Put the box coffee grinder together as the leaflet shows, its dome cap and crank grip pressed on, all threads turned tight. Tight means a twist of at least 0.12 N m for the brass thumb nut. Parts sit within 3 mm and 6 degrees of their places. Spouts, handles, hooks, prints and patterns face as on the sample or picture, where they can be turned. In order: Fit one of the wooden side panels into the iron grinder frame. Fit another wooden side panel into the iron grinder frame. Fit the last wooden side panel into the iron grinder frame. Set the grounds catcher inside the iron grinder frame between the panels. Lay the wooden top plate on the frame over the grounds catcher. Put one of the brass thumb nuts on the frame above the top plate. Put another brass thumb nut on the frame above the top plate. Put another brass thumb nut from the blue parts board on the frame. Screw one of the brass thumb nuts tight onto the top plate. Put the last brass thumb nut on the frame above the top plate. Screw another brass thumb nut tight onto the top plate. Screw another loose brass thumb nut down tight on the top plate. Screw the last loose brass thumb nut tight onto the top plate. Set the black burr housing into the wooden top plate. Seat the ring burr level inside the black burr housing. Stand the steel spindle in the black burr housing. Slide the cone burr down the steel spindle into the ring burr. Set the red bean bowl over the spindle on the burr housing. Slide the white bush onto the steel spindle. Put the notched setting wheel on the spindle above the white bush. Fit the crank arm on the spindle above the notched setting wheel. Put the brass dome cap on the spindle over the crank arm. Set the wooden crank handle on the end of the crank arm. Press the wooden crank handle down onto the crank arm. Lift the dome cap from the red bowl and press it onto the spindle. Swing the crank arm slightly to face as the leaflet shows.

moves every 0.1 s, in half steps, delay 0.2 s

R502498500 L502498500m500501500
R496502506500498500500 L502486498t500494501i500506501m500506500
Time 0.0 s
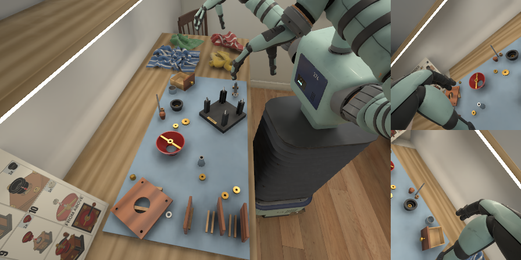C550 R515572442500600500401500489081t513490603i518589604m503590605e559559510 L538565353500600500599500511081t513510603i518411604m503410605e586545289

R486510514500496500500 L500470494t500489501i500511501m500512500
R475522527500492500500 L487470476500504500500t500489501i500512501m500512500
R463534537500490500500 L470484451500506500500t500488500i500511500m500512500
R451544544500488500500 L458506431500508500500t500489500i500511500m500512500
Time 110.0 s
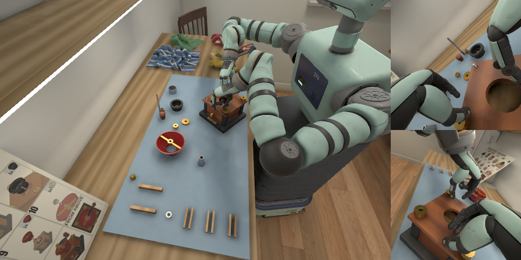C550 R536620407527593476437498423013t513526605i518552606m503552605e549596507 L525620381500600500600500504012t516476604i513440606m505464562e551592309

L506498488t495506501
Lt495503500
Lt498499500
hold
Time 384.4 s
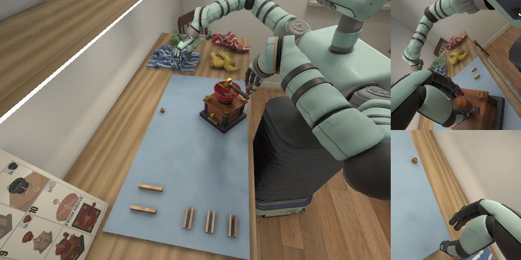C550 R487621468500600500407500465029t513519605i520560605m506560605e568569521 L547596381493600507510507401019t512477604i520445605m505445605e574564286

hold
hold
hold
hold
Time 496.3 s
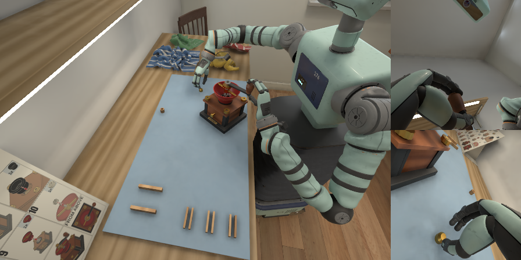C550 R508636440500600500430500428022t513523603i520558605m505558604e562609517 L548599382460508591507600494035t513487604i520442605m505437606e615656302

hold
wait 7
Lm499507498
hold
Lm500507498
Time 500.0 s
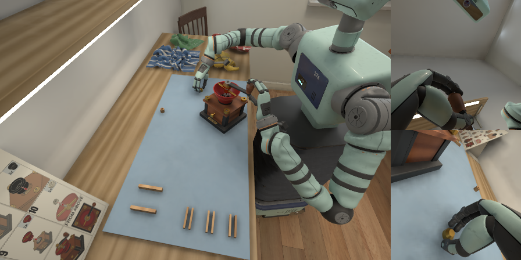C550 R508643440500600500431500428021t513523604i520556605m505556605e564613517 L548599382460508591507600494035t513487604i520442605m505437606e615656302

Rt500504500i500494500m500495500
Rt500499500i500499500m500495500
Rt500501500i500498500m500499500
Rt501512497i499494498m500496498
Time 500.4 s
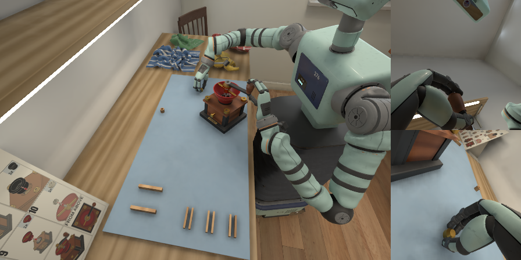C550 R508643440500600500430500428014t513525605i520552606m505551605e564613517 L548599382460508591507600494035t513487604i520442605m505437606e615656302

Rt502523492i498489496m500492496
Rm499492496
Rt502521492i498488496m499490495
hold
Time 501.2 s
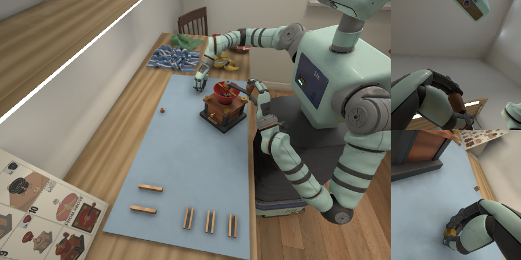C550 R508643440500600500430500428010t513527604i521550606m505550605e564613517 L548599382460508591507600494035t513487604i520442605m505437606e615656302

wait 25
R502480500
R504462498
R508444490i497488495
R511426480
R517416467
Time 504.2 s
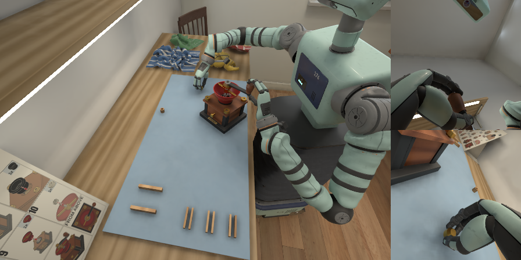C550 R508640440500600500430500428010t513527604i521550606m505550605e563611517 L548599382460508591507600494035t513487604i520442605m505437606e615656302

R525416455498500500500
R528418449t502522491i497487495m500490495
R532420443496500500500t502525490i497486494m500489495e457462463
R534426439t503527488i497485493m500487494
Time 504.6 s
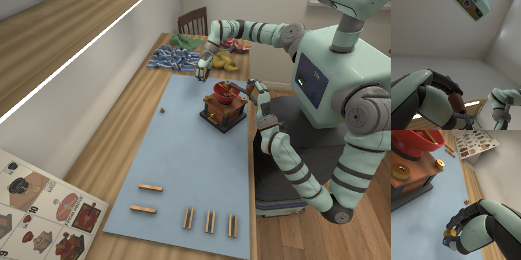C550 R510625435500600500430500428010t513527604i520549605m505550605e557601514 L548599382460508591507600494035t513487604i520442605m505437606e615656303

R534430437498500502500t504528487i497484493
R536432435498500502500m500486493
R538434433496498500500
R538438429496498500500
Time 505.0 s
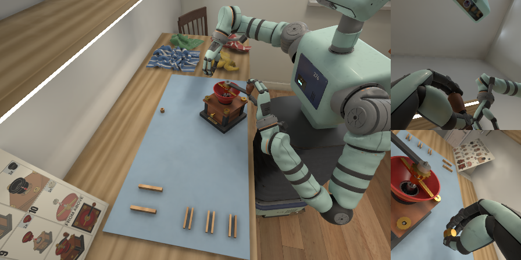C550 R518606420499600498430498428009t512528604i521549605m505550605e547590505 L548599382460508591507600494035t513487604i520442605m505437606e614656302

R540446429496500500500
R538466433e474468439
R534486441496500500500e478488443
R523508463
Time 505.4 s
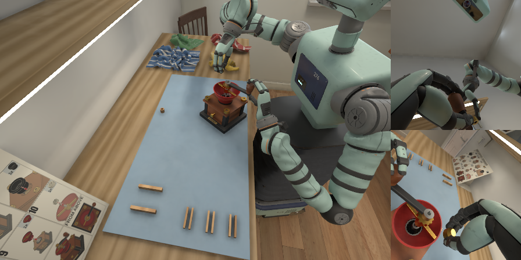C550 R525595406499600496431497428009t511527604i522549605m508550606e540578492 L548599382460508591507600494035t513487604i520442605m505437606e614656302

R510520486t506528487
R504514498
hold
hold
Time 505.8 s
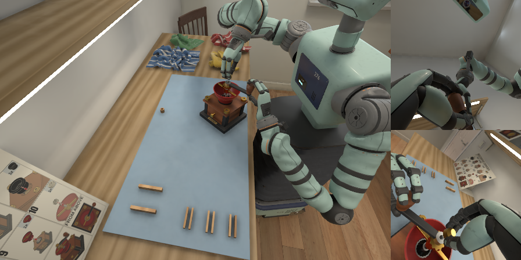C550 R530594395499600495430496428009t511527604i522549605m508550606e536577484 L548599381460508591507600494035t513487604i520442605m505437606e615656302

Rt507528487m496485492
hold
hold
R502498502
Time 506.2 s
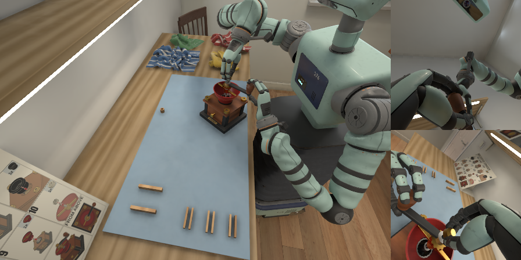C550 R530595395499600494430495428010t512527604i522549605m508550606e536578484 L548599382460508591507600494035t513487604i520442605m505437606e615656302

hold
R502498502
hold
hold
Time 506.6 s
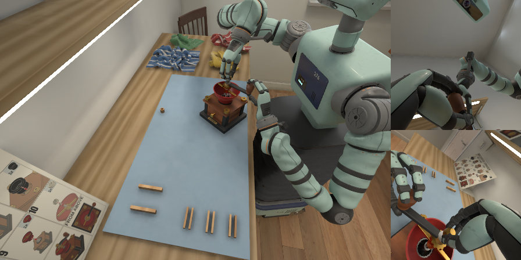C550 R530596395499600494430495428009t516527604i521549605m505549605e536578484 L548599382460508591507600494035t513487604i520442605m505437606e615656302

Rt501527487m499487493
hold
hold
hold
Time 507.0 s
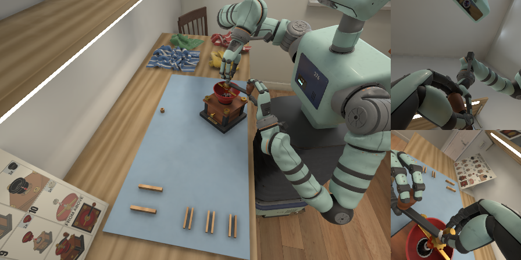C550 R530596395499600494430495428009t517528604i521550606m505549605e536578484 L548599382460508591507600494035t513487604i520442605m505437606e615656302

Rt500527488
hold
hold
hold
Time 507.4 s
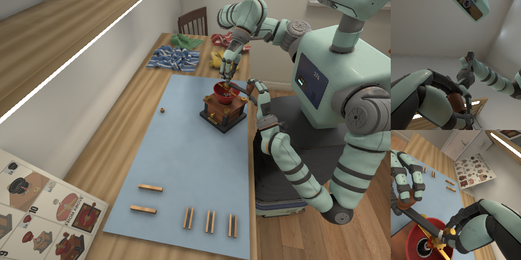C550 R530596395499600494430495428009t516528604i521550606m505549605e536578484 L548599382460508591507600494035t513487604i520442605m505437606e615656302

hold
Rt500527488
hold
hold
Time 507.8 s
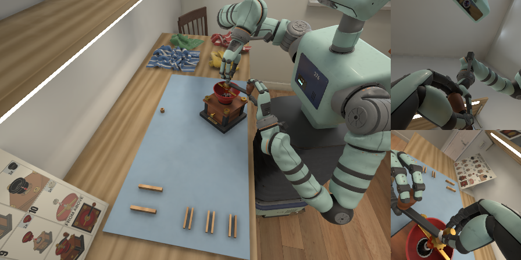C550 R530596395499600494430495428009t516528604i521549605m505549605e536578484 L548599382460508591507600494035t513487604i520442605m505437606e615656302

hold
hold
hold
hold
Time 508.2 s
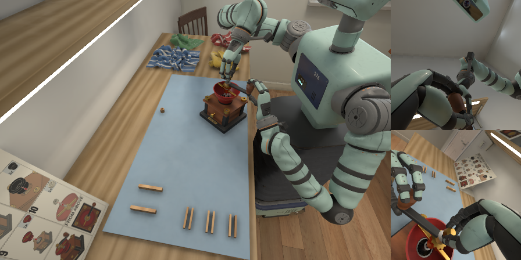C550 R530596395499600494430495428009t514528604i521549605m505549605e536578484 L548599382460508591507600494035t513487604i520442605m505437606e615656302

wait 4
Rt500527488m499487492
hold
hold
Rt502526488
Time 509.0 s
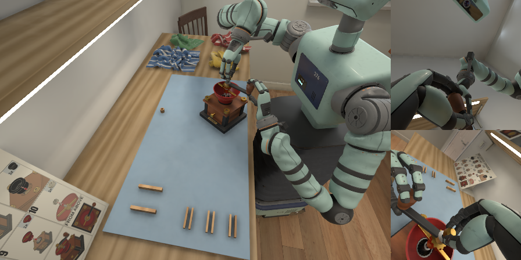C550 R530596395499600494430495428009t513528604i521549605m505549605e536578484 L548599382460508591507600494035t513487604i520442605m505437606e615656302

Rt502518493i497489496m500489494
hold
Rt503519493
hold
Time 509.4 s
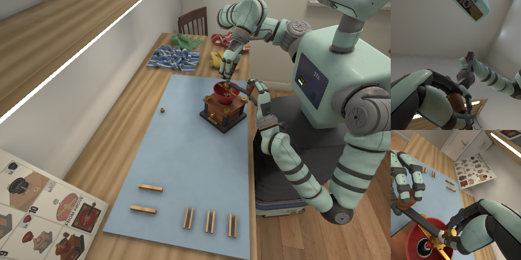C550 R530596395499600494430495428009t511528604i521549605m504550605e536578484 L548599382460508591507600494035t513487604i520442605m505437606e615656302

hold
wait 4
Lt499487498
hold
hold
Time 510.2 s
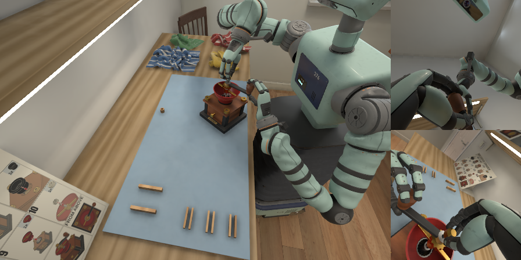C550 R530596395499600494430495428009t511527604i521549605m504549605e536578484 L548599382460508591507600494035t513487604i520442605m505437606e615656302

Lt500487498
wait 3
Rt504520493i497489495 Lt501487498
hold
hold
